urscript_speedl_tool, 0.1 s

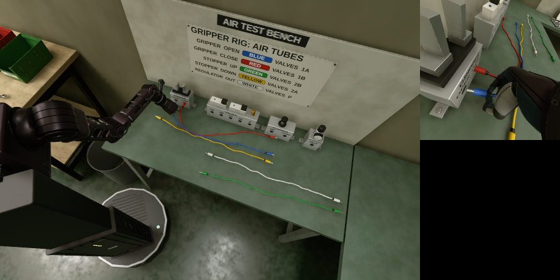R -189 1014 726, -1 92 38, 85 21 -48, 0, tips 13 28 90, 16 44 92, 6 37 54, -8 36 48, -18 35 44. Base. Camera 1046, 1 89 46, 100 -1 0

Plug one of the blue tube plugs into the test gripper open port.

speedl(in_tool([0.004, -0.003, 0.003, 0.00, 0.00, 0.00]), a=5)
rq_move(255)
set_thumb([0.000, 0.000, 0.000])
set_index([0.000, 0.000, 0.000])
set_middle([0.000, 0.000, 0.000])
set_ring([0.000, 0.000, 0.000])
set_little([0.000, 0.000, 0.000])
set_base([0.000, 0.000, 0.00])
